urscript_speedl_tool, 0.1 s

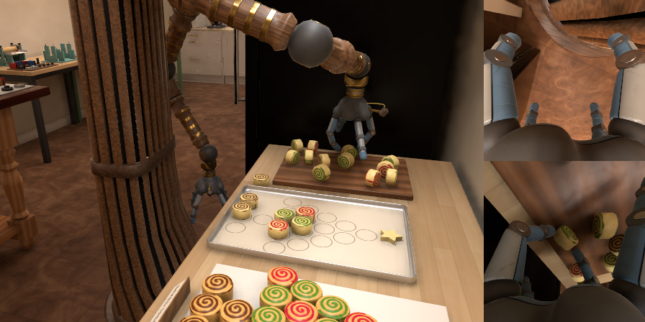R 376 495 1349, -1 100 0, -100 -1 -6, 58, tips 0 -39 179, 146 0 158, 0 39 179, -146 0 158. L -150 918 1646, -1 100 0, -63 0 -77, 195, tips 0 110 179, 110 0 179, 0 -110 179, -110 0 179. Base. Camera 1442, 0 38 93, 100 0 0

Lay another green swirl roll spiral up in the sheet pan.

speedl(in_tool([-0.003, -0.004, 0.045, 0.00, 0.00, 0.00]), a=5) # right
rq_move(179) # right
set_thumb([0.000, 0.000, 0.000]) # right
set_index([0.000, 0.000, 0.000]) # right
set_middle([0.000, 0.000, 0.000]) # right
set_ring([0.000, 0.000, 0.000]) # right
speedl(in_tool([0.000, 0.000, 0.000, 0.00, 0.00, 0.00]), a=5) # left
rq_move(0) # left
set_thumb([0.000, 0.000, 0.000]) # left
set_index([0.000, 0.000, 0.000]) # left
set_middle([0.000, 0.000, 0.000]) # left
set_ring([0.000, 0.000, 0.000]) # left
set_base([0.000, 0.000, 0.00])
